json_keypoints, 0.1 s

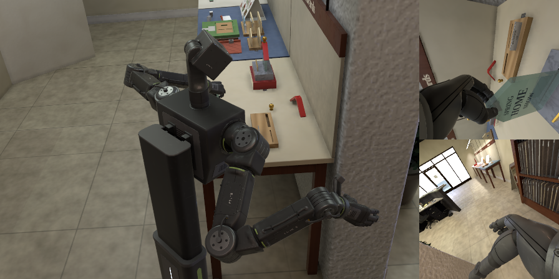R 234 -510 314, 79 39 -47, 27 -91 -30, 81, tips 13 -10 103, 18 89 104, 3 90 105, -11 90 102, -24 88 86. L 529 485 215, 47 54 -69, -75 66 0, 7, tips 12 -27 104, 20 -47 105, 5 -47 105, -8 -36 47, -18 -35 42. Base. Camera -707 -1015 1246, 51 66 -55, 76 -65 -7
{"right": {"points": [139.2, -557.0, 371.2, 220.2, -464.1, 329.3, 247.7, -556.2, 299.4], "thumb": [12.5, -10.4, 103.3], "index": [17.8, 89.0, 104.3], "middle": [3.3, 89.6, 105.3], "ring": [-10.6, 89.9, 102.2], "little": [-23.6, 87.9, 85.7]}, "left": {"points": [472.5, 419.4, 297.9, 519.1, 493.4, 214.6, 539.4, 475.6, 214.6], "thumb": [12.2, -27.5, 103.9], "index": [20.5, -46.8, 104.8], "middle": [5.1, -47.2, 105.4], "ring": [-8.2, -36.3, 46.8], "little": [-18.5, -35.4, 42.4]}, "base": [0.0, 0.0, 0.000]}

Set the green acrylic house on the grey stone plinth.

{"right": {"points": [138.7, -557.2, 371.0, 219.8, -464.3, 329.3, 247.3, -556.3, 299.4]}, "left": {"points": [471.1, 419.3, 293.1, 520.9, 490.5, 209.8, 535.8, 477.2, 209.7], "thumb": [11.5, -43.5, 98.0], "index": [18.6, -39.1, 101.7], "middle": [4.5, -38.7, 101.2], "ring": [-8.3, -36.4, 46.6], "little": [-18.2, -35.4, 42.3]}}
